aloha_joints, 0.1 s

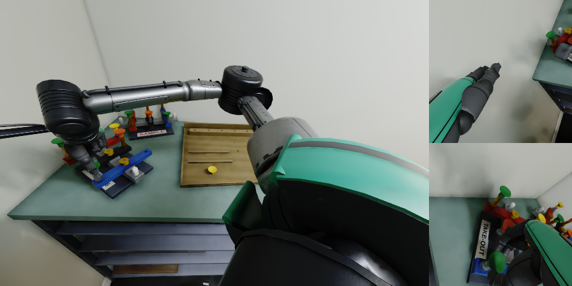R joints 113 47 -100 117 64 -82 84, 510 -126 997, -1 -1 -100, 98 -20 -1, 27, tips 15 25 124, 24 67 125, 6 67 125, -11 43 56, -22 42 51. L joints 121 51 -67 125 89 -105 71, 392 125 1190, 0 1 -100, -100 0 0, 29, tips 55 -104 74, 27 -143 97, 4 -154 102, -18 -145 97, -39 -121 88. Torso joints 236. Base. Head -55 31. Camera 111 -74 1303, 41 -70 -58, -81 -57 11
[2.104, 0.889, -1.178, 2.173, 1.549, -1.831, 1.247, 0.31, 0.055, -0.104, 0.074, 0.027, -0.143, 0.097, 0.004, -0.154, 0.102, -0.018, -0.145, 0.097, -0.039, -0.121, 0.088, 1.974, 0.817, -1.740, 2.042, 1.116, -1.436, 1.466, 0.29, 0.015, 0.025, 0.124, 0.024, 0.067, 0.125, 0.006, 0.067, 0.125, -0.011, 0.043, 0.056, -0.022, 0.042, 0.051, 0.236, 0.000, 0.000, 0.000, -0.961, 0.550]

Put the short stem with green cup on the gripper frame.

[2.104, 0.890, -1.177, 2.173, 1.549, -1.831, 1.247, 0.31, 0.055, -0.104, 0.074, 0.027, -0.143, 0.098, 0.004, -0.153, 0.103, -0.018, -0.145, 0.097, -0.040, -0.123, 0.085, 1.968, 0.817, -1.743, 2.043, 1.107, -1.433, 1.471, 0.13, 0.015, 0.034, 0.122, 0.023, 0.063, 0.124, 0.005, 0.062, 0.124, -0.011, 0.043, 0.056, -0.021, 0.041, 0.052, 0.236, 0.000, 0.000, 0.000, -0.961, 0.550]
